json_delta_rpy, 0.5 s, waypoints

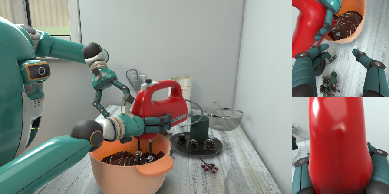R 508 -139 956, 76 64 -9, 64 -77 1, 70, tips 0 -43 146, 12 43 147, -12 45 147. L 397 -41 957, 33 -60 -73, -88 9 -47, 60, tips 0 40 146, 12 -38 146, -12 -38 147. Base. Camera 388 -770 1195, 14 95 -27, 99 -15 0

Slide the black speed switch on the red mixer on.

{"right": {"position": {"x": -40.6, "y": 14.7, "z": 1.1}, "rotation": {"roll": 0.0, "pitch": 0.0, "yaw": -0.3}, "grip": 0.45, "thumb": {"thumb_x": 0.0, "thumb_y": 42.6, "thumb_z": -14.3}, "index": {"index_x": 0.0, "index_y": -34.1, "index_z": -8.4}, "middle": {"middle_x": 0.0, "middle_y": -35.3, "middle_z": -7.3}}, "left": {"position": {"x": -0.4, "y": -0.3, "z": -0.3}, "thumb": {"thumb_x": 0.0, "thumb_y": 0.7, "thumb_z": 0.1}, "index": {"index_x": 0.0, "index_y": -1.3, "index_z": 0.0}, "middle": {"middle_x": 0.0, "middle_y": 0.2, "middle_z": -0.5}}, "base": {"forward": 0.1, "left": -0.4, "turn_left": 0.0}}
